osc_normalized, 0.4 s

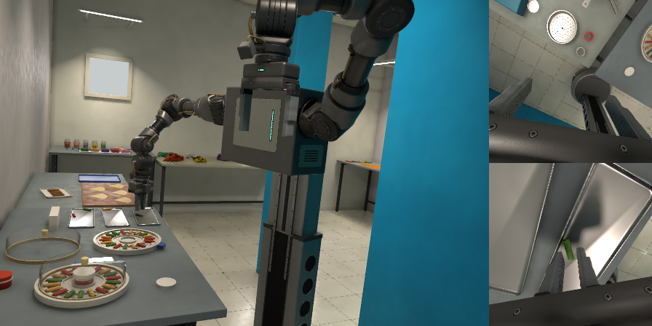R 218 -619 45, 0 0 -100, -96 -29 0, 20. L 488 403 486, 0 0 -100, 0 -100 0, 110. Base. Camera 1010 930 509, -67 -74 -13, -75 66 9

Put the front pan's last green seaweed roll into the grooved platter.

[0.014, 0.000, -0.112, 0.001, 0.001, -0.013, 0.64, 0.000, 0.000, 0.000, 0.000, 0.000, 0.000, -1.00, 0.000, 0.000, 0.000]
